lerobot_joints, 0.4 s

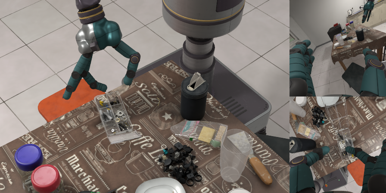R joints 61 32 -27 135 105 41 -60, 244 -603 908, 49 -2 -87, -51 -82 -27, 60, tips 0 -46 221, 37 164 206, 0 43 223, -37 161 209. L joints 38 63 12 88 45 73 -84, 650 119 1040, 4 -99 -12, -91 2 -41, 202, tips 0 120 232, 37 -117 234, 0 -117 234, -37 -117 234. Torso joints 235. Camera 1256 -1179 2090, -56 39 -73, 58 81 -1
{"right_j1.pos": 60.6, "right_j2.pos": 32.3, "right_j3.pos": -27.1, "right_j4.pos": 134.9, "right_j5.pos": 104.7, "right_j6.pos": 41.4, "right_j7.pos": -60.1, "right_grip.pos": 30, "right_thumb_x.pos": 0.0, "right_thumb_y.pos": -46.2, "right_thumb_z.pos": 220.9, "right_index_x.pos": 36.8, "right_index_y.pos": 164.2, "right_index_z.pos": 206.4, "right_middle_x.pos": 0.0, "right_middle_y.pos": 42.5, "right_middle_z.pos": 222.8, "right_ring_x.pos": -36.8, "right_ring_y.pos": 161.2, "right_ring_z.pos": 209.4, "left_j1.pos": 38.2, "left_j2.pos": 63.4, "left_j3.pos": 11.7, "left_j4.pos": 88.0, "left_j5.pos": 44.6, "left_j6.pos": 73.1, "left_j7.pos": -84.2, "left_grip.pos": 100, "left_thumb_x.pos": 0.0, "left_thumb_y.pos": 119.6, "left_thumb_z.pos": 231.8, "left_index_x.pos": 36.8, "left_index_y.pos": -116.9, "left_index_z.pos": 234.5, "left_middle_x.pos": 0.0, "left_middle_y.pos": -116.9, "left_middle_z.pos": 234.5, "left_ring_x.pos": -36.8, "left_ring_y.pos": -116.9, "left_ring_z.pos": 234.5, "t1.pos": 234.6}

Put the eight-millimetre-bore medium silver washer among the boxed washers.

{"right_j1.pos": 66.9, "right_j2.pos": 31.8, "right_j3.pos": -27.6, "right_j4.pos": 135.3, "right_j5.pos": 98.0, "right_j6.pos": 51.8, "right_j7.pos": -60.5, "right_grip.pos": 29, "right_thumb_x.pos": 0.0, "right_thumb_y.pos": -45.2, "right_thumb_z.pos": 219.9, "right_index_x.pos": 36.9, "right_index_y.pos": 163.7, "right_index_z.pos": 206.1, "right_middle_x.pos": 0.0, "right_middle_y.pos": 42.4, "right_middle_z.pos": 222.9, "right_ring_x.pos": -36.9, "right_ring_y.pos": 164.3, "right_ring_z.pos": 206.5, "left_j1.pos": 38.1, "left_j2.pos": 63.4, "left_j3.pos": 11.7, "left_j4.pos": 88.0, "left_j5.pos": 44.7, "left_j6.pos": 73.0, "left_j7.pos": -84.2, "left_grip.pos": 100, "left_thumb_x.pos": 0.0, "left_thumb_y.pos": 119.6, "left_thumb_z.pos": 231.8, "left_index_x.pos": 36.8, "left_index_y.pos": -116.9, "left_index_z.pos": 234.5, "left_middle_x.pos": 0.0, "left_middle_y.pos": -116.9, "left_middle_z.pos": 234.5, "left_ring_x.pos": -36.8, "left_ring_y.pos": -116.9, "left_ring_z.pos": 234.5, "t1.pos": 234.6}
